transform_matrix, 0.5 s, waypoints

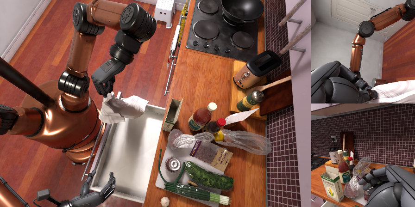R 484 140 1224, -60 57 -57, 66 75 6, 44, tips 13 11 105, 18 68 105, 3 67 105, -11 68 102. L 304 273 1363, 37 -23 -90, -3 96 -26, 0, tips 18 -32 105, 14 -44 106, 5 -38 53, -9 -36 47. Camera 549 261 1833, -29 24 -93, 52 85 6
right matrix: -0.462 0.656 -0.597 0.484 0.337 0.753 0.566 0.140 0.820 0.061 -0.569 1.224; gripper: 0.044; thumb: 0.013 0.011 0.105; index: 0.018 0.068 0.105; middle: 0.003 0.067 0.105; ring: -0.011 0.068 0.102
left matrix: -0.929 -0.031 0.368 0.304 -0.124 0.965 -0.231 0.273 -0.348 -0.260 -0.901 1.363; gripper: 0.000; thumb: 0.018 -0.032 0.105; index: 0.014 -0.044 0.106; middle: 0.005 -0.038 0.053; ring: -0.009 -0.036 0.047

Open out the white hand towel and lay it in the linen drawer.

right matrix: -0.462 0.657 -0.595 0.484 0.338 0.751 0.567 0.140 0.820 0.061 -0.569 1.224; thumb: 0.012 0.010 0.104; index: 0.018 0.067 0.105
left matrix: -0.889 0.307 0.340 0.339 0.188 0.922 -0.339 0.232 -0.417 -0.237 -0.877 1.369; thumb: 0.014 -0.051 0.097; index: 0.017 -0.025 0.097; ring: -0.009 -0.035 0.047
